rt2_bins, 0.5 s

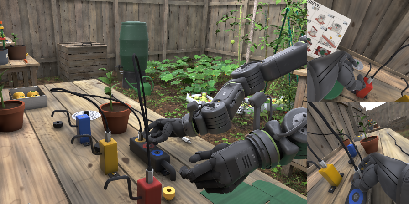R 743 -118 57, 84 21 -49, 26 -97 2, 2, tips 16 29 90, 16 49 92, 5 38 52, -8 36 47, -18 35 42. L 742 157 143, 65 -64 -42, -70 -71 0, 14, tips 14 -21 90, 14 -58 92, 5 -36 62, -8 -34 56, -18 -33 49. Base. Camera 905 534 391, -25 -92 -31, -96 26 2

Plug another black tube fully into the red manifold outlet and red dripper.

0 128 126 127 128 128 128 255 129 132 126 130 123 123 128 128 128 128 128 128 128 128 128 128 128 128 128 128 128 210 128 128 128 128 128 128 128 128 128 128 128 128 128 128 128 128 128 128
